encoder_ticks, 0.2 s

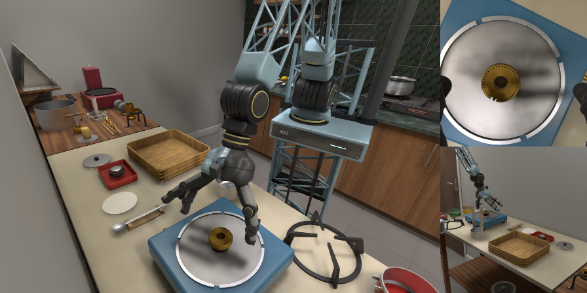R joints 0 23 -2 123 13 12 67, 695 -16 140, 37 2 -93, 15 -99 4, 149, tips 0 -88 176, 30 125 157, 0 84 179, -30 120 161. Torso joints 504. Camera 1006 203 534, -73 -50 -47, -58 82 3
2051,2315,2022,3442,2191,2189,2813,149,0,-88,176,30,125,157,0,84,179,-30,120,161,504

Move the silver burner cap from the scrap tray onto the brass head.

2114,2309,2038,3445,2202,2192,2776,131,0,-78,175,30,124,157,0,74,178,-30,125,156,504
